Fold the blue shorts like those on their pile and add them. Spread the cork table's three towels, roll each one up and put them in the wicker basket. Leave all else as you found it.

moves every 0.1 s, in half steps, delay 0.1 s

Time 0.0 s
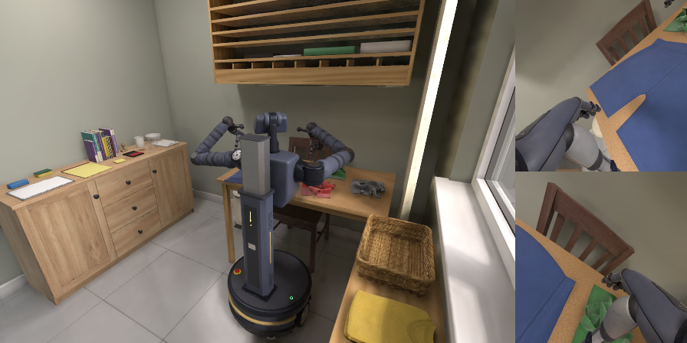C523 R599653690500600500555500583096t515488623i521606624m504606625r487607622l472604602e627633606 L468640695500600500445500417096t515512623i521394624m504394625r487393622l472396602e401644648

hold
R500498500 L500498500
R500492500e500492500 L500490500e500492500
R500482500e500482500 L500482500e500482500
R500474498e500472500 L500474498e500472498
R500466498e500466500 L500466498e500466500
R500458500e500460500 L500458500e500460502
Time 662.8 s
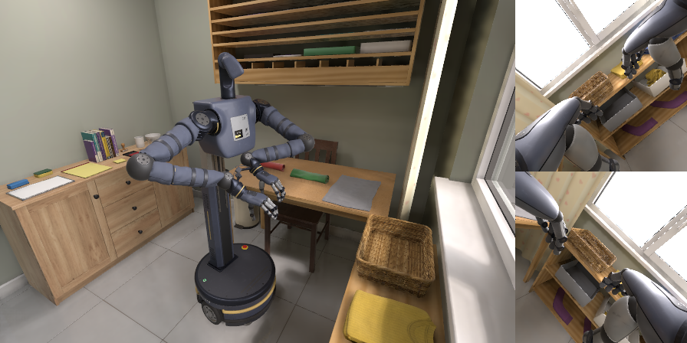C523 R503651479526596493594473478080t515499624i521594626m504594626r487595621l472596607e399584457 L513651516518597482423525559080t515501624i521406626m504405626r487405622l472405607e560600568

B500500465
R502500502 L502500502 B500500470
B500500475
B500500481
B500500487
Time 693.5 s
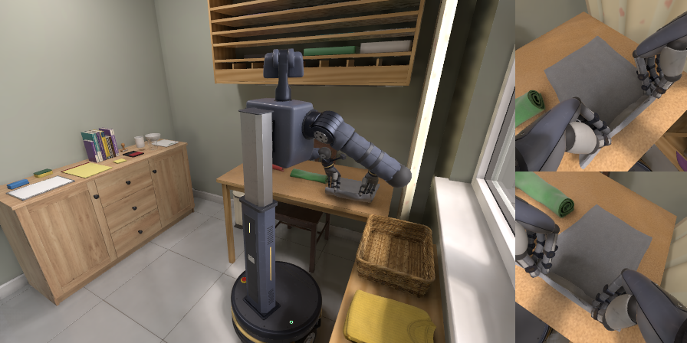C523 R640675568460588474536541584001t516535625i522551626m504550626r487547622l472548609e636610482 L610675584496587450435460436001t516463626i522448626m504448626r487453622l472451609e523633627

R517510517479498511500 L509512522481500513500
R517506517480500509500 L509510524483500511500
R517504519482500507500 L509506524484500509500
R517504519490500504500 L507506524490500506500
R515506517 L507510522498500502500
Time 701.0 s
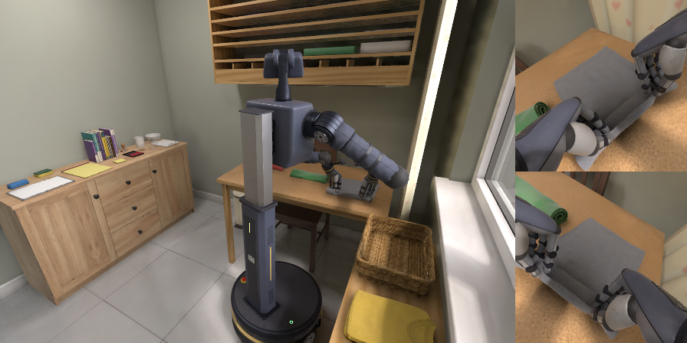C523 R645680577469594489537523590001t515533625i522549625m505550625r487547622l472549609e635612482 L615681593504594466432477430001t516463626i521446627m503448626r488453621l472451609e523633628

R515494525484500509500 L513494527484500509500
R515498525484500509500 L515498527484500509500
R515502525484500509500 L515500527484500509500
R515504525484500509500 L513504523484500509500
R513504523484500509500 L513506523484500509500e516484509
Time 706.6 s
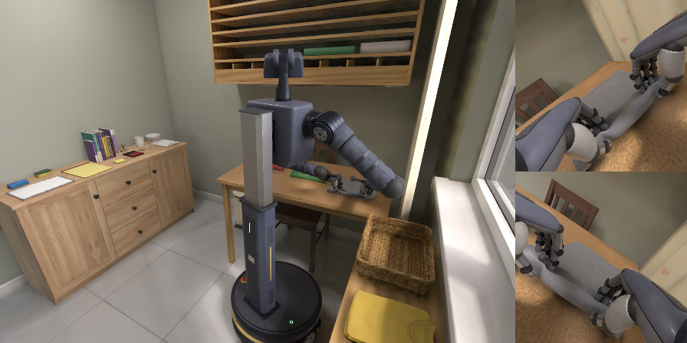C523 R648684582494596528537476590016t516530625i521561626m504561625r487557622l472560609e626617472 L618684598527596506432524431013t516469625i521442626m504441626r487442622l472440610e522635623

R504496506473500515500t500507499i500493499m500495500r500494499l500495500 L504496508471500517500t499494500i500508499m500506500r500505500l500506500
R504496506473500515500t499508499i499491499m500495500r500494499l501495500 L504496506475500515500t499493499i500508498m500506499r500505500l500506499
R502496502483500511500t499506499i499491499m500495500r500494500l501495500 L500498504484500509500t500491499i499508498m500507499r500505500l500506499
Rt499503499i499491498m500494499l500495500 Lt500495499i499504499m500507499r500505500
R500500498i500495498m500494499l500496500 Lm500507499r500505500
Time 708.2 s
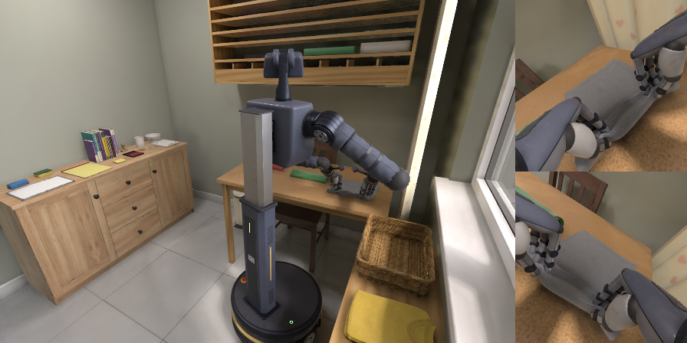C523 R646682580482598508538499592006t516533625i521553627m504553626r487547622l472549609e633612478 L617683596516598486431501428005t515467626i521448626m503448626r487453622l472451609e522634626

R484500469i499490496 L483498471e498506494
R482500467 L480500469e498506494
R482500465 L480500467
R482500465t500516495 L478500465
R482500463 L478500465
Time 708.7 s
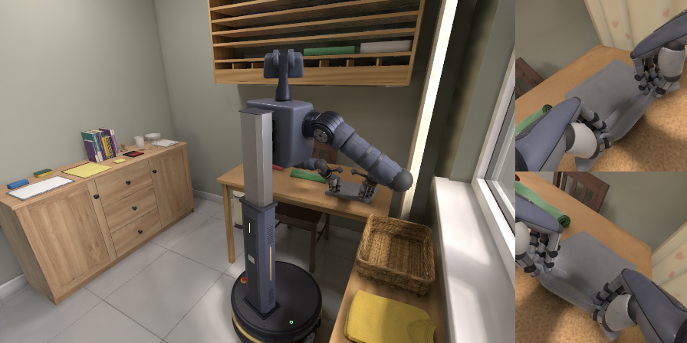C523 R641682572482598508538499592005t516533625i521554626m503553626r487547622l472549609e631610470 L612683588516598486431501428005t515467626i521448626m503448626r487453622l472451609e521636623

R482500463 L480500467
R482498467 L480500469
R484498469 L480500469
R485500471 L481500471
R487500473 L485500475e500502492
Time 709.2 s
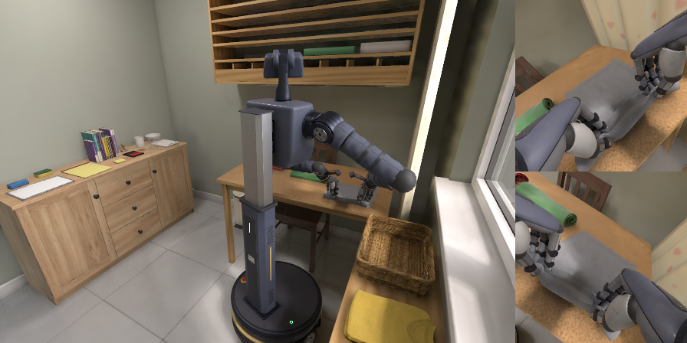C523 R636682563482598508538499592005t516533625i521554626m503553626r487547622l472549609e629606462 L607683579516598486431501428005t516467626i521448626m503448626r487453622l472451609e519639618

R489498477 L487500481
R491500480 L489500485
R495500488 L491502488
R498500494 L496500494
L498500498
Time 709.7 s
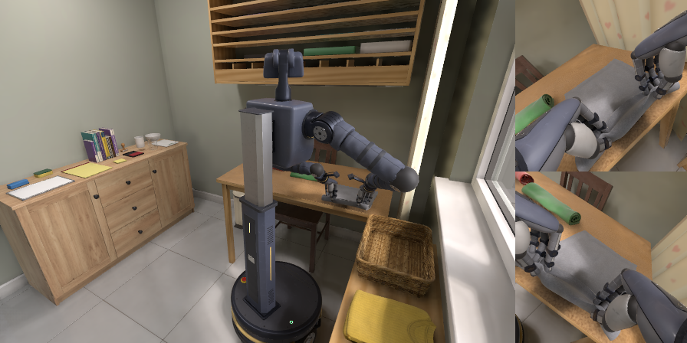C523 R633683557482598508538499592005t516533625i521554626m503553626r487547622l472549609e628603458 L604683573516598486431501428005t516467626i521448626m503448626r487453622l472451609e518640616

R502498498
hold
R504496502496500500500 L500496504496500502500
R506490506488500505500 L502490508488500507500
R511486511484500509500 L507486514483500511500
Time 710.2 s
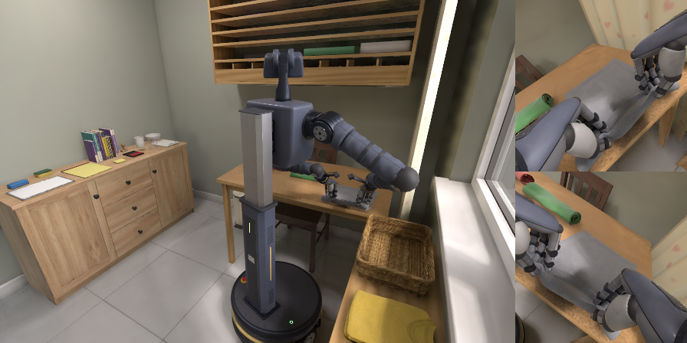C523 R633682557482598507538500592005t516533625i521554626m503553626r487547622l472549609e628603458 L604682573515598485431500428005t515467626i521448626m503448626r487453622l472451609e518640616

R513486515483500511500 L509486518481500511500
R515486517481500511500 L511488521483500511500
R515486521480500509500 L513488523483500511500
R517490523480500509500m501494498 L513490525481500511500
R517494525481500511500 L513496527481500511500
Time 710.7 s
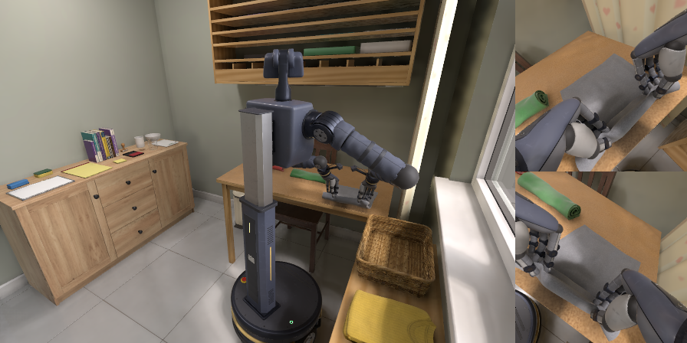C523 R636679560473596491538519591005t516533625i521553626m503553626r487547622l472549609e633604466 L606679576506595469432481429004t515467626i521448626m503448626r487453622l472451609e520638620

R517498525481500511500 L515498529481500511500m501505498
R519500525482500509500 L517500529481500511500e511486521
R519502525482500509500 L515502527481500511500
R517506523480500509500 L513506527483500511500
R515508521482500509500 L513508525484500509500
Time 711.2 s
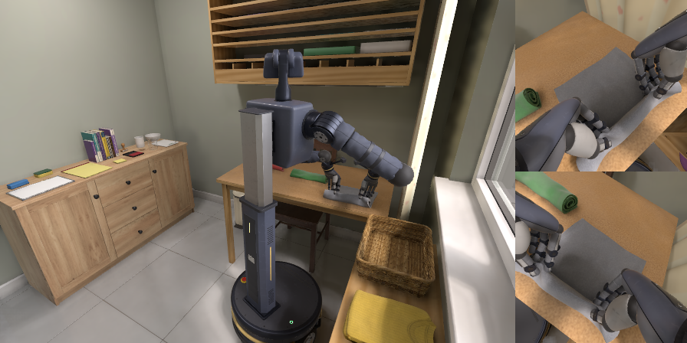C523 R639678566463589475535538586005t516533625i521553626m503553626r487547622l472549609e636608480 L610678582497588453435462435004t516467626i521448626m504448626r487453622l472451609e522635624

R515508519488500507500e510502544 L511508521486500507500
R513508515492500502500 L509510518492500504500
R510510509 L507510514
R506510506 L504508510
hold
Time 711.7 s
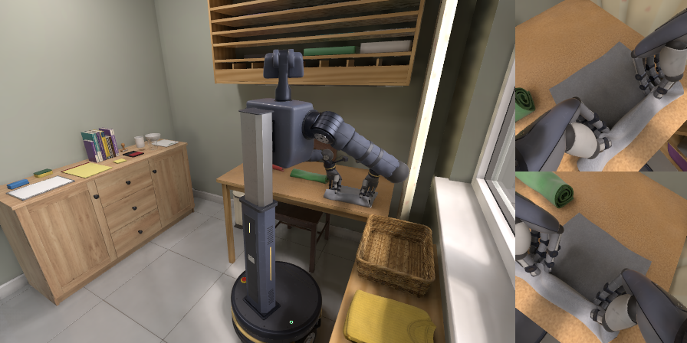C523 R642681570458584466532549581005t516533625i521553626m503553626r487547622l472549609e638610491 L613681587492583444437452439004t516467626i521448626m504449626r487453622l472451609e524634625

hold
R504500500
hold
R504500502504500498500t500514496i500492498m501496498r500502500l500502500 L500502504502500498500t500484495i499508497m500502498r500498500l500499501
R506502504510500494500t499504498i500503500m501506499r500507500l498510502 L504502506510500496500t500495498i500497500m500493500r500493500l498492502
R506504506516500491500t499492499i500516499m501513499r499522501l499522501 L504502508516500491500t499508499i500484501m500483501r499478501l499481501
R504502506521500489500t499486499i499519499m500516499r500522500l500522500 L506500506519502487500t499514499i499482500m500481500r499475500l499476500
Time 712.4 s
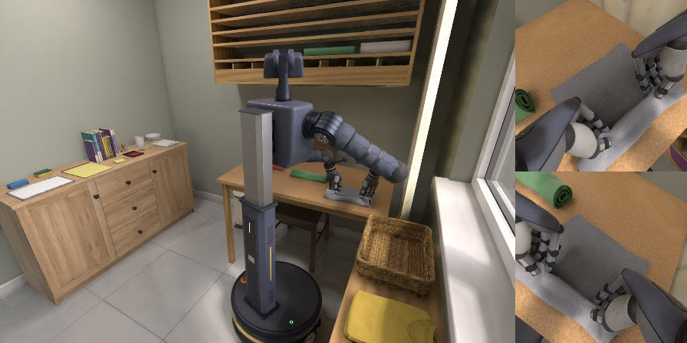C523 R643681571460586468533546583006t516533625i522554627m504555626r487549622l472552610e638610490 L613682588493585447436455437005t516466626i521446627m504446626r487451622l472448610e524634625

R502500508525500487500t499485500i500517499m500513499r501515500l501513499 L504502506523500487500t499516499i499483499m500486499r501481500l501485499
R502500508525502485500t499491500m500510500r501508499l502508499 L504500506525500485500t500509499i500490498m500492499r501491499l501492499
R502502506523502487500t500497500i500503500r500505499l501505499 L504500504523500485500t500503500i500496499l502496499
R500500504521500489500 L504498504521500487500
R500494504519500489500t500501500r500502500 L504494502519500489500e502498500
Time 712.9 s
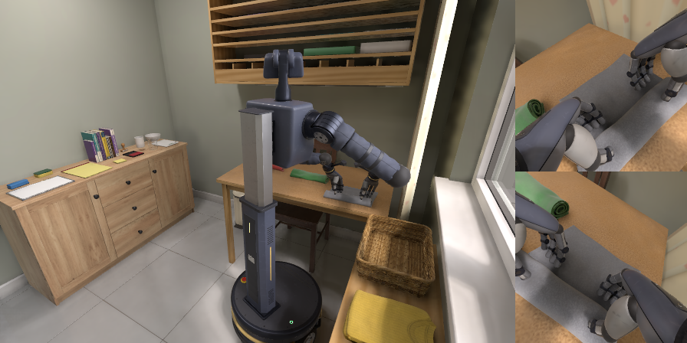C523 R644682574471595488538523590041t515518624i521575626m504574625r487573622l473576609e635611482 L615683590504594466432478430041t515481624i521426625m504426625r488426622l472425609e522635624

R500488502517500489500 L502488500518500491500
R498484500516500491500 L500484498514500493500
R496480494510500496500 L498480494508500496500
R491476488506500498500 L495478488506500496500
R489478483504500498500 L491478480
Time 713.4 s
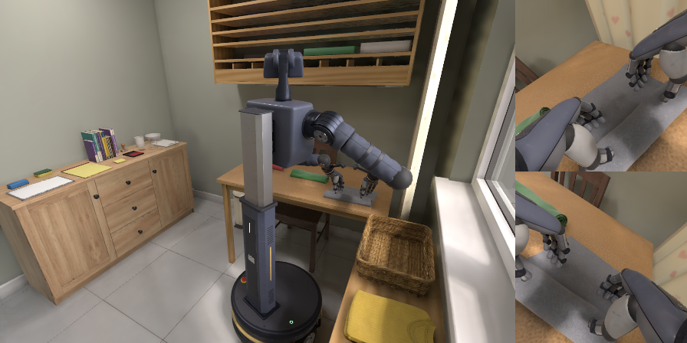C523 R644679575479598502539506592040t515519624i521575626m504574625r487575622l472577609e633610475 L616679590512597479431493428041t515481625i521426625m504426625r488425621l473423609e523635624

R489484483 L491484480504500498500
hold
R498500498500500500500 L498498498500500500500
hold
hold
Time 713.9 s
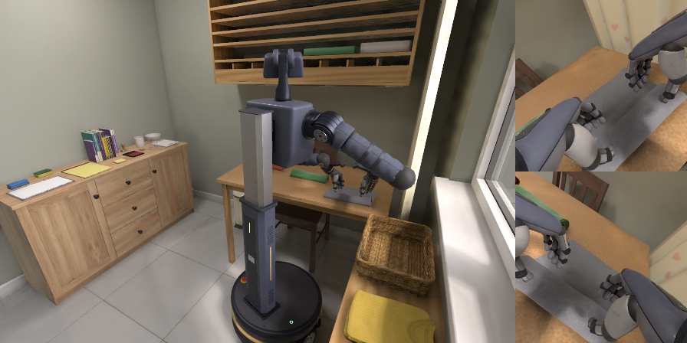C523 R642676572480598504539504592040t515519624i521575626m504574625r487575622l472577609e633607470 L614676587513597482431496428041t515481625i521426625m504426625r488425621l473423609e523635623

R491498486510500496500t500502500i500498500m500499500r500498500l500497500 L491498486510500496500t500496500i500502500m500501500r500502500l500502500
R485496471519502489500t500507499i500496499m500498499 L483496471519500489500t501491499i500504500m500502500
R480500465525502485500t500502500i500498500m500499500l500498500 L480500465525500485500t500496500i500501500m500501500
R480506469527500485500t500505499i500497499m500498499 L482508469525500485500t500501500i500501500m500501500
R485520477525500487500t500498500i500500501m500499500 L485522475525500487500e497510480
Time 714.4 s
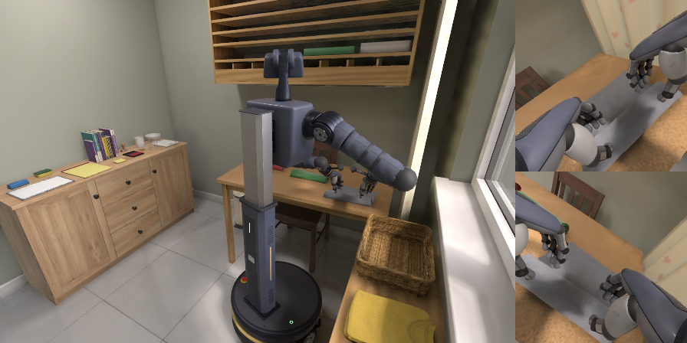C523 R640675567487598516539490591034t515524624i521572625m504573625r487573622l472575609e629605462 L612676583520598494431510428033t515475624i521428625m504427625r488427621l473425609e522637619

R489532483525500487500 L487532483525500487500e499508480
R491536488525500487500t500497501i500501500 L491534488523500487500e497508480
R494532492521502487500 L494530492521500487500
R498524498518502491500 L498524498517500489500
R500518500512500493500 L500516500512502493500
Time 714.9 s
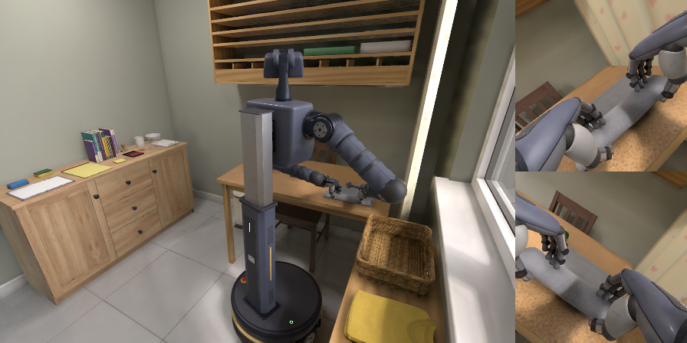C523 R638682564500592538537465586036t515521624i521572625m504572625r487573622l472575609e616613454 L609683579532593516434534433036t515478624i521428625m504427625r488427621l473425609e521640614

L502508502
L500504502
hold
hold
hold
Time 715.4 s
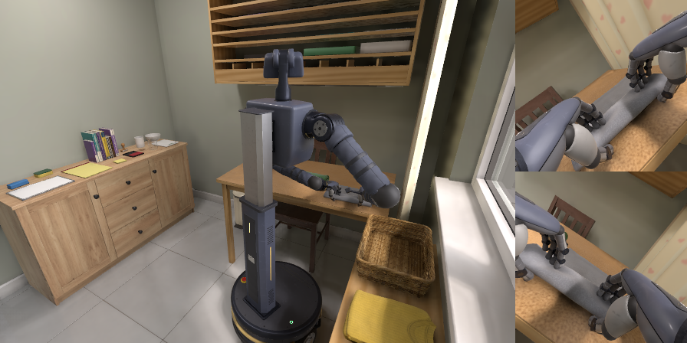C523 R638684564502590543536459584036t515521625i521572625m504572625r487573622l472575609e612616453 L609685580535591520434540436036t515478624i521428625m504427625r488427621l473425609e521640613

R502502504510504496500t500506500i500496500m500496500r500495500l500495500 L502502504510502496500t500495500i500505500m500505500r500505500l500505500
R504502506520508491500 L502502506520504491500
R504502504518510493500i500496500m500496500r500495500l500495500 L500500506518506493500t500496500i500506500m500505500r500505500l500505500
R504500502510510496500t500505500i500496500m500496500r500495500l500495500 L500500506510506497500t500496500i500506500m500505500r500505500l500505500
R504498506498506502500t500505500i500496500m500496500r500495500l500495500 L502498508500504502500t500496500i500506500m500505500r500505500l500505500
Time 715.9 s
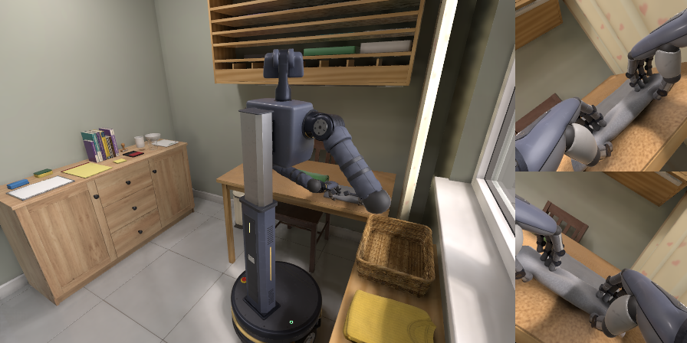C523 R639684565508585551538450578027t515527625i521568625m504568625r487568622l472570609e603622453 L610685581540587528434548442026t515474624i521433626m504432625r488432621l473430609e521640613

R504496508488502507500t500505500i500496500m500496500r500495500l500495500 L502496508488500507500t500496500i500506500m500505500r500505500l500505500
R506492510481500511500t500505499i500496500m500496500r500495500l500495500 L504492510479500513500t500496500i500506500m500505500r500505500l500505500
R504492508475500515500t499505499i500496500m500496500r500495500l500495500 L504492510475500515500t499496500i500506500m500505500r500505500l500505500e499490526
R504492508473500517500t499504500i500496500m500496500r500494500l500495500 L503492512473500515500t499495500i500507500m500505500r500505500l500505500
R504494508471500515500i500495500m500496500r500494500l500495500 L503494510473500515500t500495500i500507500m500505500r500505500l500505500
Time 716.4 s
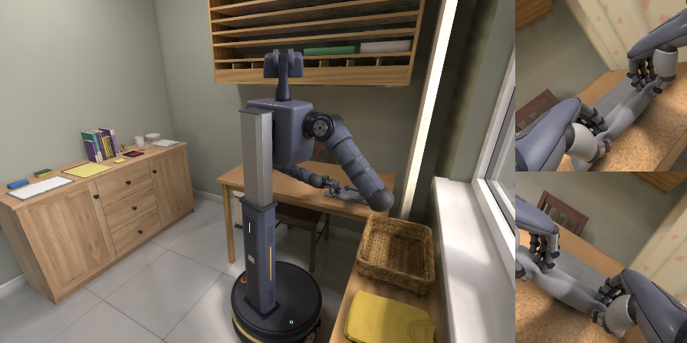C523 R640683566503591541543462582014t515533624i521562625m504562625r487560622l472562609e610620455 L610684582533593517430536438013t515469625i521442626m504440625r488440622l473438609e521639617

R504494506471500515500t500504500i500495500m500496500r500494500l501495500 L502496508473500517500t500494500i500508499m500506500r500505500l500505500
R504496504473500515500t500506500i500495500m500495500r500494500l501495500 L502496506473500515500t500492499i500509497m500507499r500505500l500505500
R502498500482500509500t500507500i500494500m500495500r500494499l500495500 L502498502482500509500t500491499m500507499r500505500l500505500
Rt500508499i500493500m500495500r500494499l500495500 Lt500495499i500505499m500508499r500506500l500505500
R500498498t500504499i500492499m500494500l500495500 L498500498i499503499m501508498r500506500l500505500
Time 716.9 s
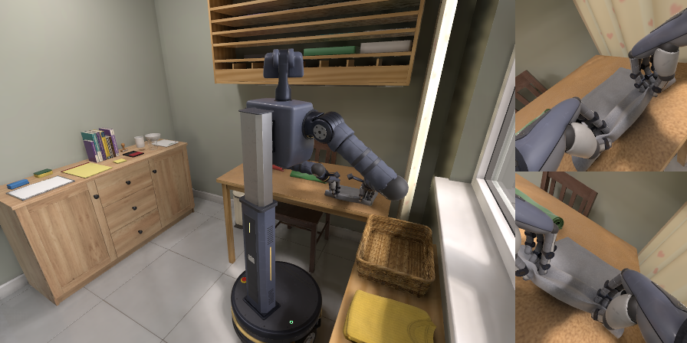C523 R640683567491598518546488588008t515534626i521557626m504557626r487552622l472554609e623613461 L611683583521598494427512432007t515467626i522447626m503445627r487447622l472446609e520637621

Rt500504498i500490497m500493499 Lt500489497i499505498m501504497
Rm500492498 Lt500483496i499507498m501504497
Rt500509498i499496499 Lt501479494i499510497m501505497
Rt500515497i499495498m500497498 Lr500501499
Rt501519495i499492497m500497497
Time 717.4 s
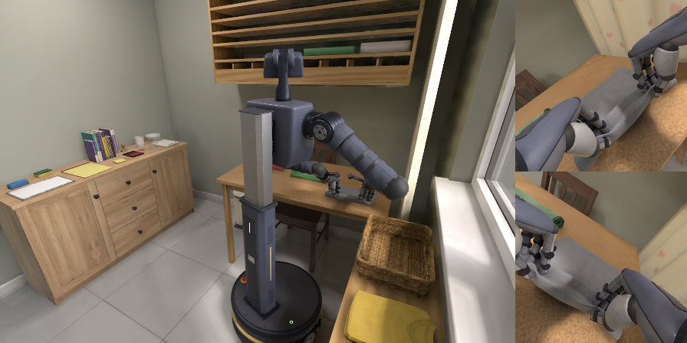C523 R640682567491598518546488588006t515531626i522552626m504552627r487548622l472549609e623613461 L611683583520598494427511433005t516466626i521447627m504446627r487452622l472451609e520637621

Rt501521494i499490497m500495497 Lm500507497
hold
R502500502498500502500 L500500502498500502500
R504492506490500506500t501520494 L502492508490500506500
R508486510483500511500 L505484514483500511500
